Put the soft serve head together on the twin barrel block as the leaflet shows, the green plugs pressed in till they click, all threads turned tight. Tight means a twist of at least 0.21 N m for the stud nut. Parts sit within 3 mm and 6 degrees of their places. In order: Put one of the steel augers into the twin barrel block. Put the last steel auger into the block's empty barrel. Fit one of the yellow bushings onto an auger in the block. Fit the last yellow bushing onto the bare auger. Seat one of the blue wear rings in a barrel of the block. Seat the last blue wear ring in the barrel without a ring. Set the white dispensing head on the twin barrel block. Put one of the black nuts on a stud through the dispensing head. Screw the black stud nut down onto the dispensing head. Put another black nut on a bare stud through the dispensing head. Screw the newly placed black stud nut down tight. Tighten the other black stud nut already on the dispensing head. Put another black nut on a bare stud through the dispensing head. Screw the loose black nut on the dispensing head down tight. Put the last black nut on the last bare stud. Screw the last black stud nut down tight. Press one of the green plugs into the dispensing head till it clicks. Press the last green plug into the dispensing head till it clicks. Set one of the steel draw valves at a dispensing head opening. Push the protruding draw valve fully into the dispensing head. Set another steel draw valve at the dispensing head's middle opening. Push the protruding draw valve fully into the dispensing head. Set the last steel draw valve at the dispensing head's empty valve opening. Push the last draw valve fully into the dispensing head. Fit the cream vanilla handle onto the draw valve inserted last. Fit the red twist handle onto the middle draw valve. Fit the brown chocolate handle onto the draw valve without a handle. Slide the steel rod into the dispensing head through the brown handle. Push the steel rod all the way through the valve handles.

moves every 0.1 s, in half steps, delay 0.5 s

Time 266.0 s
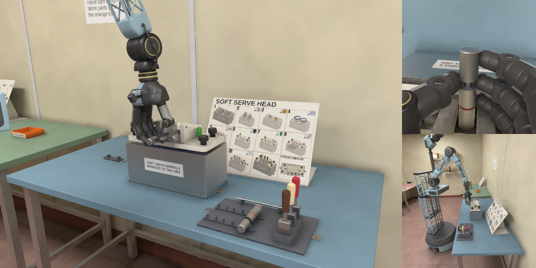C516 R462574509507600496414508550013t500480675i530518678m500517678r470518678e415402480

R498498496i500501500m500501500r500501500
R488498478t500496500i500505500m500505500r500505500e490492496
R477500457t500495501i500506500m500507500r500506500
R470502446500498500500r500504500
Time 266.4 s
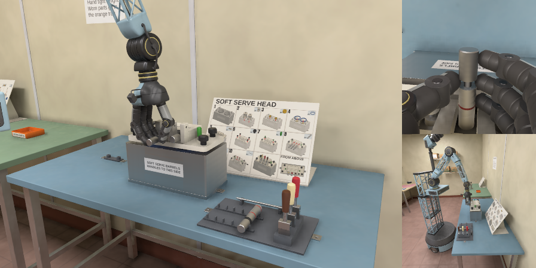C516 R462574509507600496414508551017t500478676i530519678m500518678r470520678e415402480

R468502442t500497500
R468500442t500498500
R470502443
R488506452500498500500
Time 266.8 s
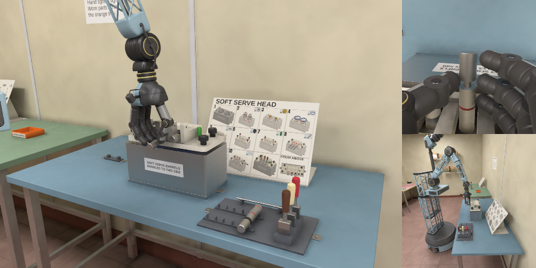C516 R460574504507600496414508551024t500475675i530523678m500522678r470524678e414401479

R507512462
R519512477
R525510490
R522502507
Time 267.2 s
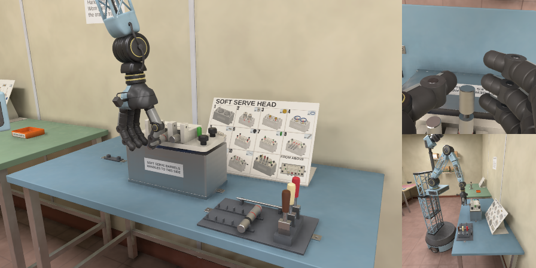C516 R453574493508600496414508550029t500473676i530525678m500525678r470525678e413398474

R516494515
R511488521
R511486521
R509492515
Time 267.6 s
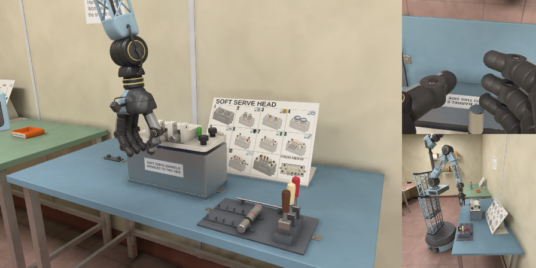C516 R456577487508600497413508549029t500473676i530525678m500525678r470525678e417399471

hold
R502498501r500500499
hold
hold
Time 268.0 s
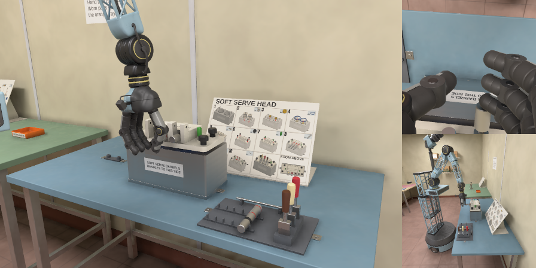C516 R459575490507600496413508549029t500473676i530525678m500525678r470526678e417398471

R506498513
R515498526
R518496532
R519498531
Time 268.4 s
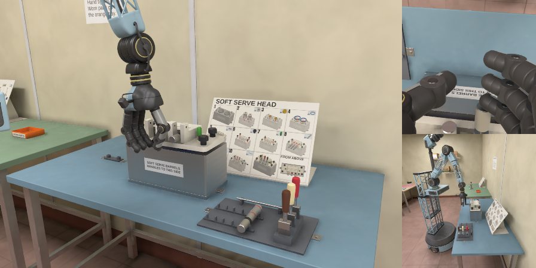C516 R459574491507600496413508549030t500473676i530525678m500525678r470526678e417398471

R517496530r500500501
R515498526e496508518
R508498514e494504513
Re497502505
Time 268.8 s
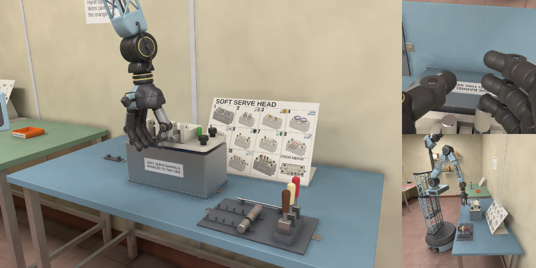C516 R462574495507600496413508549030t500473676i530525678m500525678r470526677e417399473

hold
hold
R495484490
R493466477
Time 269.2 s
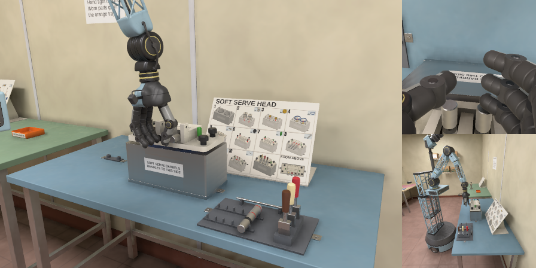C516 R464574500507600496413508549030t500473676i530525678m500525678r470526678e417400475

R512456463
R539462453
R566482447498500499500
R579502441
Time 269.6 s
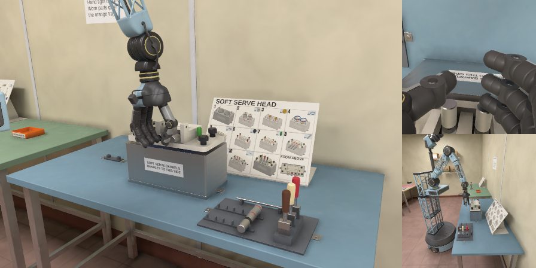C516 R464573499507600496413508549030t500473676i530525678m500525678r470526678e416400475

R579526441498502499500
R578544443498502499500
R576554444
R576554444498500496500
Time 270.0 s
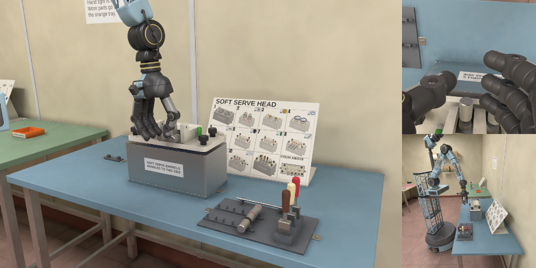C516 R471565491508600496413509549030t500473676i530525678m500525678r470526678e416395466

R576552444
R575552445
R576552444499500497500e565550479
R576552444e560552479
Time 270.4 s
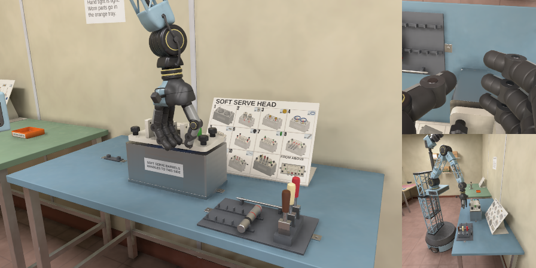C516 R487573479508600495414509550030t500473676i530525678m500525678r470526678e430403461

R575552445
R575552445499500497500
R572550446500500496500
R567548450
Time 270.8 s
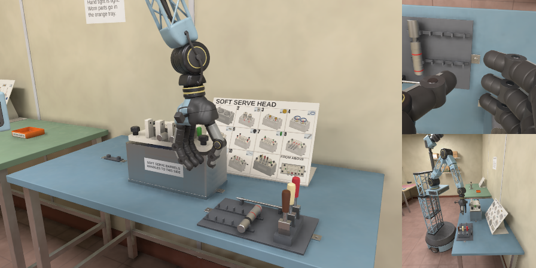C516 R503584467509599494414511550030t500472676i530525678m500525678r470526678e445413457

R554538459499500497500
R541528469
R521514485499500497500
hold
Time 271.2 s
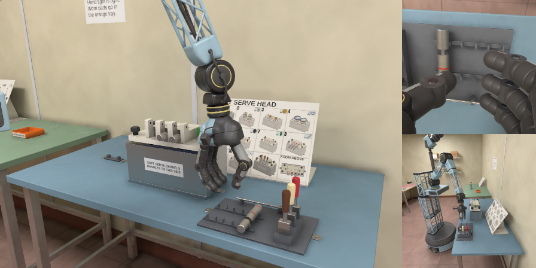C516 R517594457510599494414512550030t500472676i530525678m500525678r470526678e454422452

hold
hold
R498524503
R498548503
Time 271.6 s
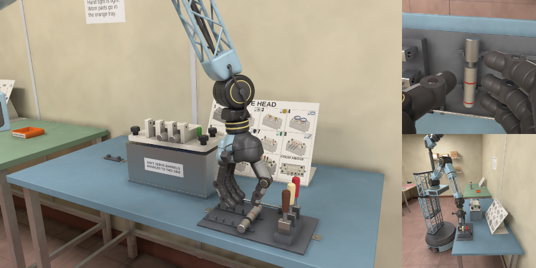C516 R528601450511599494414513550030t500472676i530525678m500525678r470526678e464432445

R496556502
R500546500
R500540500
R498538499
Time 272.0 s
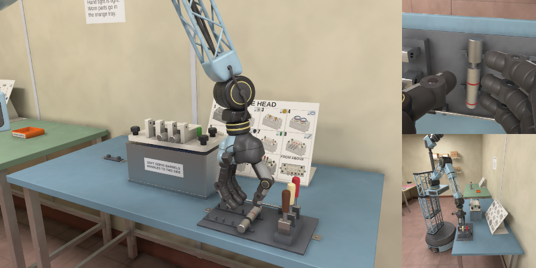C516 R528602450512599494414514550030t500472676i530525678m500525678r470526678e464433446

R498524499
hold
R500500500
hold
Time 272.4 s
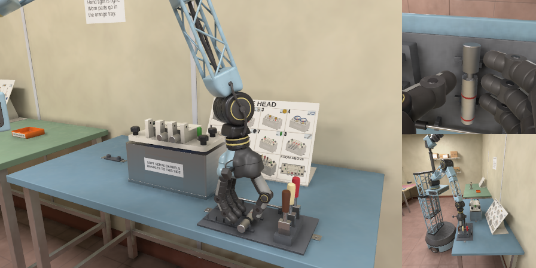C516 R528613450512599494414513550030t500472676i530525678m500525678r470526678e468441448

Rt500502500i500498500m500498500r500498500
Rt500505500i500495500m500495500r500494500
Rt500508500i500491500m500492500
Rt500505500i500495500m500495500r500494500
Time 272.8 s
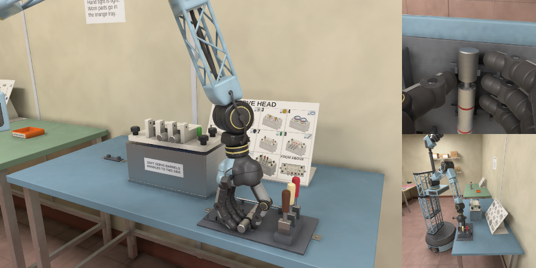C516 R527616450512599494414513550029t500472676i530525678m500525678r470525678e470443448

Rt500499500i500495500m500495500r500494500
Rt500505498i500497499m500498499r500498499
Rt500516494i500492497m500493497r500494497
Rt500526488i500488495m500489495r500489495
Rt500528487i500486494m500488495r500487495
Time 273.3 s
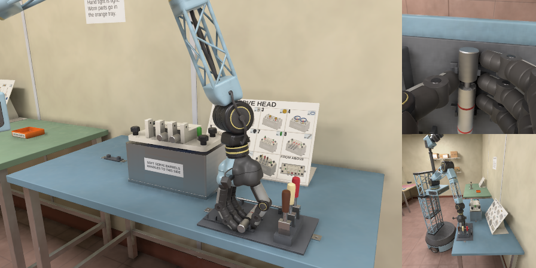C516 R527616450512599494414514550018t500477676i530519678m500519678r470520678e470443448

Rm500488495r500487495
hold
hold
R499476502
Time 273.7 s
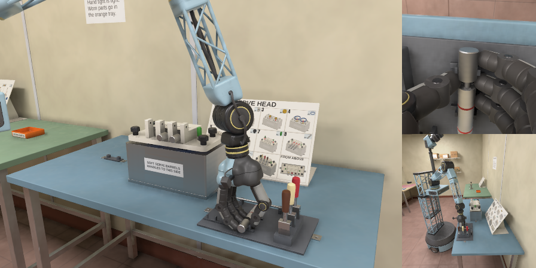C516 R527616450512599494414514550014t500479675i530517678m500516677r470518678e470443448

R496452502
R486438508e470448507
R472442515e465448514
R451442529e456440522
R432436537e448434526
R420432542e439428530
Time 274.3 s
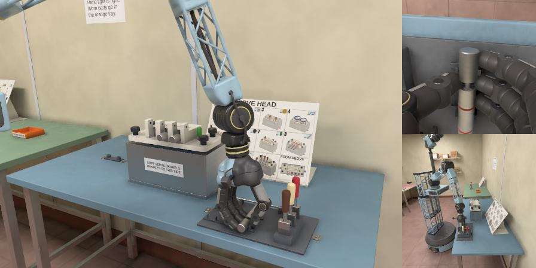C516 R528613450512599493414514550013t500480675i530517678m500516677r470518678e468440448

R417432545501500503500e434430530
R417434545
R419432546
R416434547501500503500
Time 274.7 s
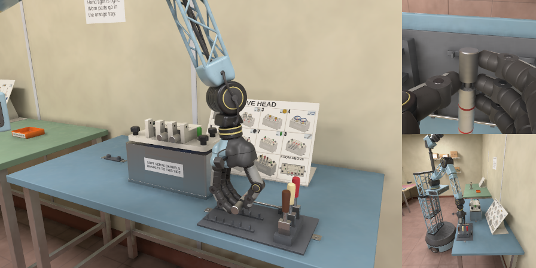C516 R520601454512599494414514550013t500480675i530517678m500516677r470518678e459427452

R416436547
R415440546501500503500
R413442549501500503500
R410446550
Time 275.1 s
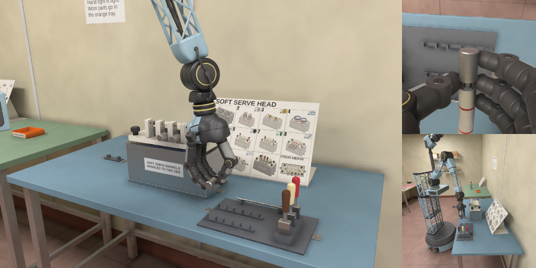C516 R503587463512599494414513550013t500480675i530517678m500516677r470518678e444413458

R410450550501500503500
R408454549e420460511
R407462550502500504500e423466513
R403480553e436478519
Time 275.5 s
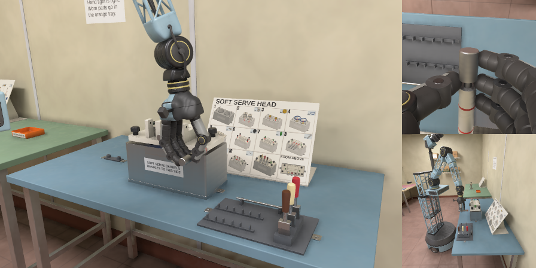C516 R485575472511599494414512550013t500480675i530517678m500516677r470518678e428400461

R403500553500500504500e450490527
R410524550
R420542544501500503500
R443550530
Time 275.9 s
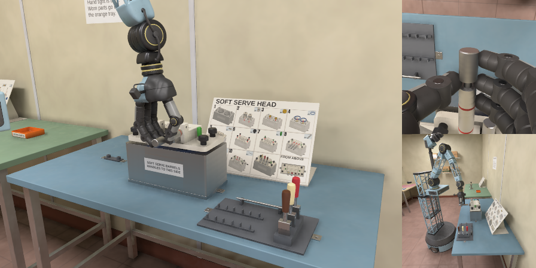C516 R466565482510599495414511550013t500480675i530517678m500516677r470518678e410392464

R466548516
R486528508
R496510502
hold
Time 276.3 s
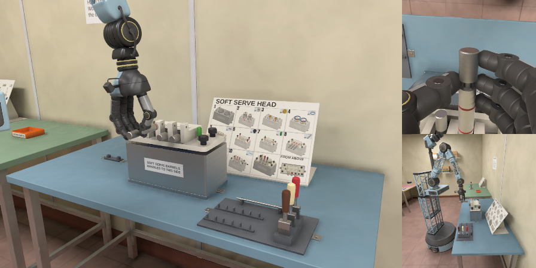C516 R449565491508600495414510550013t500480675i530517678m500516677r470518678e403391469

hold
R514498523
R526498545
R533498554502502501500
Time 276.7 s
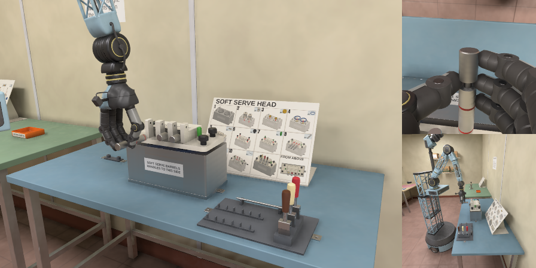C516 R440574496508600495414509550013t500480675i530517678m500516677r470518678e404396478

R529500549
R523498538i500486494m500488496r500486494
R517498530
R515498526
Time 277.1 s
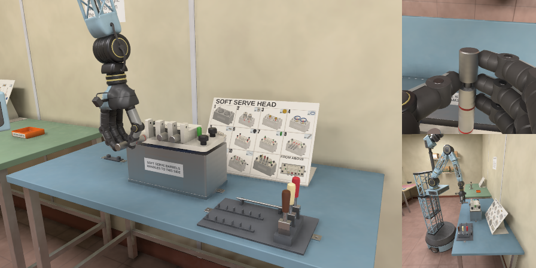C516 R442574499508600496414509550013t500480675i530517678m500516677r470518678e405397480

R516498524
R516498524501500498500
R516498524e495508516
R508500514e495506511
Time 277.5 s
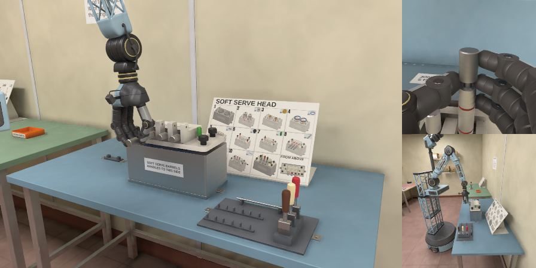C516 R447574508507600496414508551013t500480675i530517677m500516677r470518678e407400482

hold
hold
R500498500
Rt500520492i500489496m500491497r500489496
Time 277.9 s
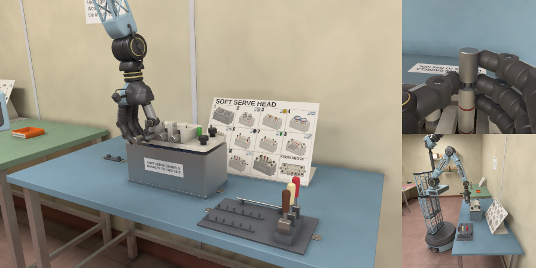C516 R450574513507600496414508551013t500480675i530517677m500516677r470518677e407401484

Rt500507498i500496499m500497499r500496499
Rt500499500i500501500m500501500r500501500
R500500500
Rm500501500r500501500
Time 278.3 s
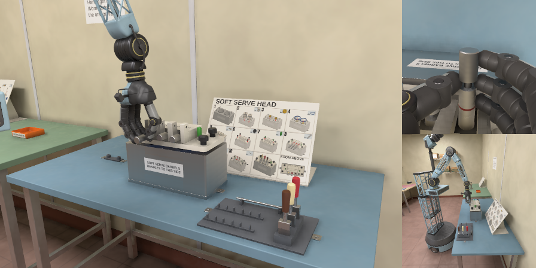C516 R451574515507600496414508551013t500480675i530517677m500516677r470518677e407401485

Rt500500499i500501500
R498498496t500498500i500503500m500503500r500503500
R488500478t500496500i500506500m500506500r500506500
R477500457t500496500m500506500
R470500446t500497500i500504500m500505500
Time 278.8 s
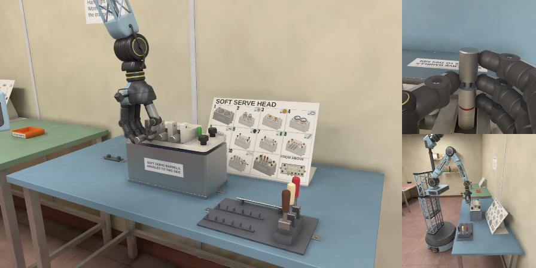C516 R451574515507600496414508551017t500477676i530519678m500518677r470520678e407401485

R468500442500498500500t500498500
R468502442
R471502444
R488506452
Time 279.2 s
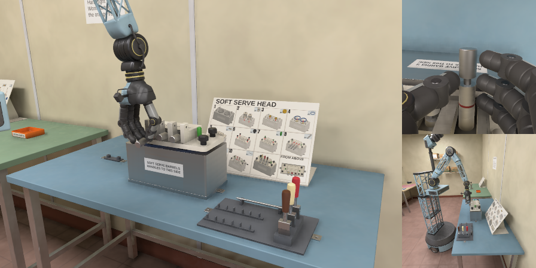C516 R450574512507600496414508551023t500475675i530523678m500522677r470524678e407400483

R506510464
R521514478
R525510490
R521502504
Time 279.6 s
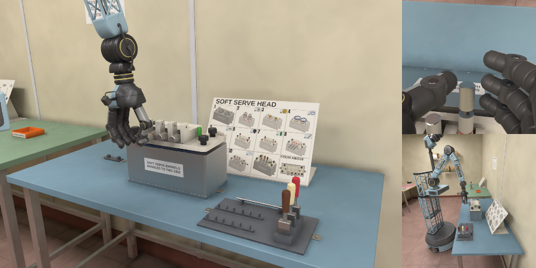C516 R443575500508600497414508550029t500473675i530525678m500525677r470526678e406397478

R516492515
R513488520
R512486522
R509490515500500500500
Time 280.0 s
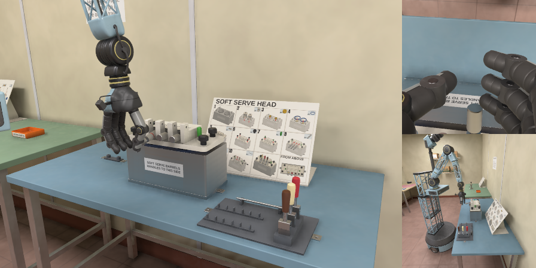C516 R445577493508600496414508550029t500473675i530525678m500525677r470526678e410398477

hold
Rr500499500
hold
R501500503
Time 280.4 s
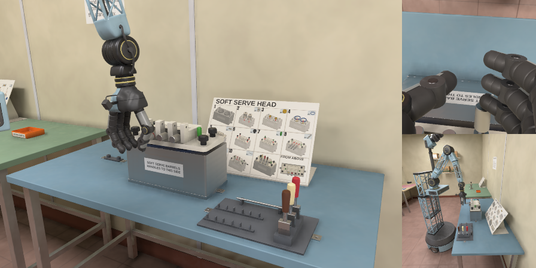C516 R448575496507600496414508550029t500473675i530525678m500525677r470526678e410398476

R508498514
R515498526
R519496531e495508516
R519496531e495508516
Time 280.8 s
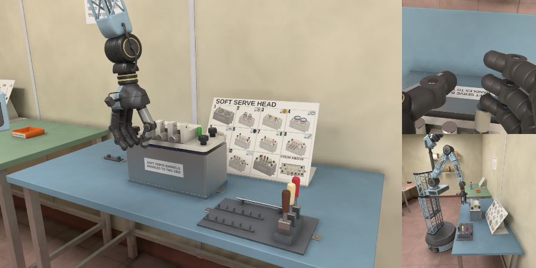C516 R449574497507600496413508549029t500473675i530525678m500525677r470526678e410398476

R517496530e499508513
R515498526e504506509
R508500514e501504506
Re499502502
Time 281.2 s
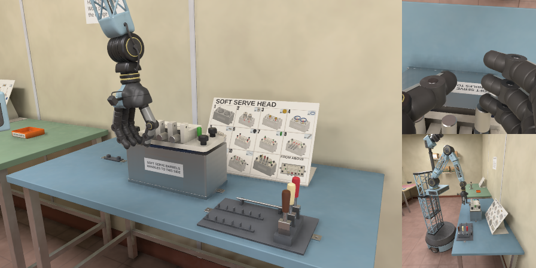C516 R451574501507600496413508549029t500473675i530525678m500525677r470526678e409398478

hold
hold
R496482491
R491464480m500500501r500500501
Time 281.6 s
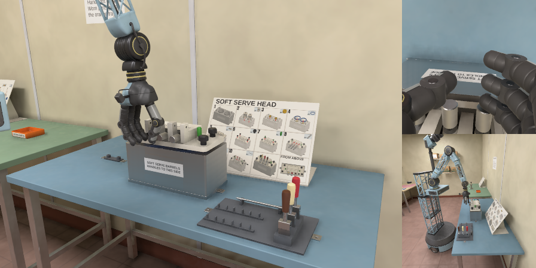C516 R454574506507600496413508549029t500473675i530525678m500525677r470525678e410400480

R493456477
R502462482500502500500
R507478493r500500499
hold
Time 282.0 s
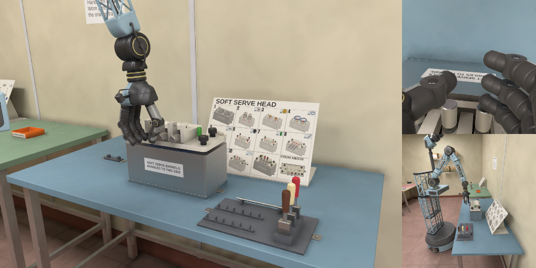C516 R453573506507600496413508549029t500473675i530525678m500525677r470525678e409399479

hold
hold
Rt500496502i500505502m500503501r500506502
Rt500482506i500525505m500519505r500525505
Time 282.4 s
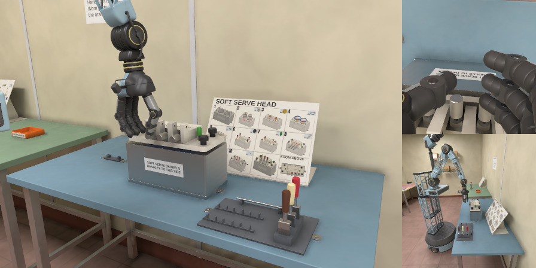C516 R453565502507600496414508550029t500473675i530525678m500526678r470525679e405394473

Rt500457506i500566498m500541504r500566498
Rt500443500i500576487m500554499r500576487
Rt500452495i500562480m500545495r500562480
Rt500470493i500533483r500532483
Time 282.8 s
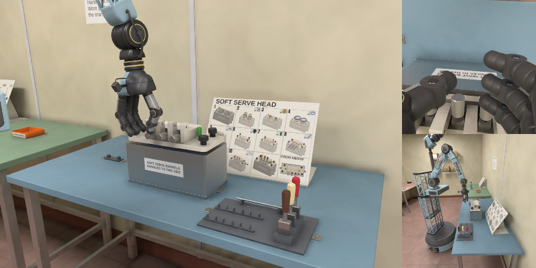C516 R453565502507600496414508550030t500472676i530526678m500526679r470527678e405394473

Rt500487495i500516489m500510497r500516489
Ri500511491r500511491
hold
R513498491500504500500t500502499m500497499
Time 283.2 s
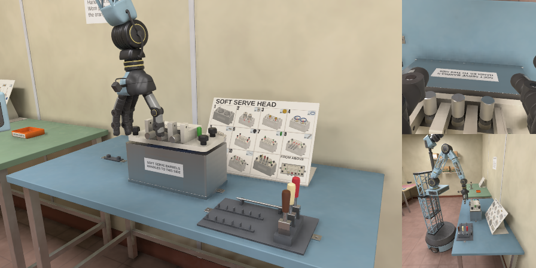C516 R453565502507600496414508550137t500420681i530605671m500581681r470605671e405394473

R534492479502508501500t500506500i500501499m500493500
R552488469501510503500t500509500m500491500
R558488463501512503500t500510500m500490500
R557488465502514501500t500510499m500490499
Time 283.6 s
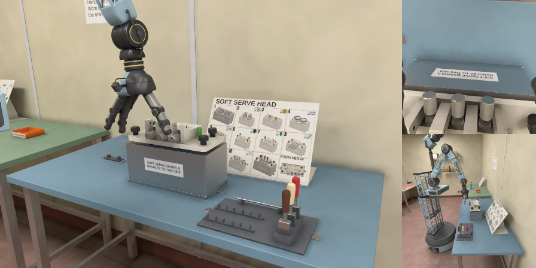C516 R453565502507600496414508550152t500408676i530624658m500590678r470623658e405394473

R559488466502514501500t500508499m500490499
R560488465501514503500t500507500m500490500
R561488463501512503500t500506500m500490500
R558488463502512501500t500507500m500489500
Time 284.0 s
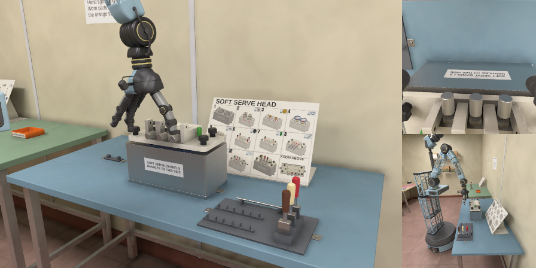C516 R462563497506600496417507556139t500417676i530624657m500579679r470624657e410394468

R558488463502514501500t500508500m500489500
R560490465502514501500t500508499m500489500
R560490465502514501500t500508499m500489500e527508484
R560494465503512502500t500508500m500489500e528510485
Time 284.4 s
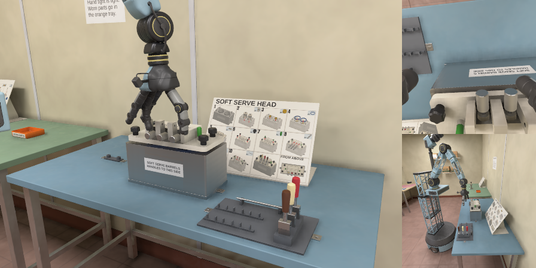C516 R475561490504600497423505564116t500427676i530625657m500566678r470624657e416394463

R557498465503512502500t500509500m500489500e533514485
R560504465502514501500t500510500m500489500e536518485
R560508465502514501500t500510500m500489500e537520486
R558512463502512501500t500509500m500495500
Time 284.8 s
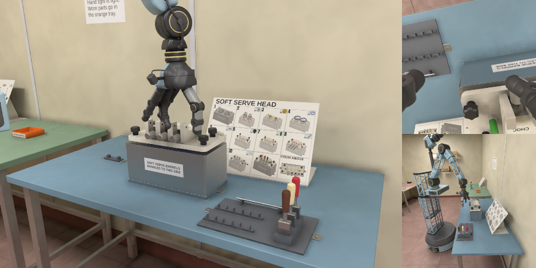C516 R485559483502600498429503570097t500434676i530625657m500554678r470624657e421395459

R558516463502512501500t500510500m500496500
R559516466502514501500t500511500
R558518468503514499500t500511500
R557518465503512499500t500503500i500499501m500493499r500499501
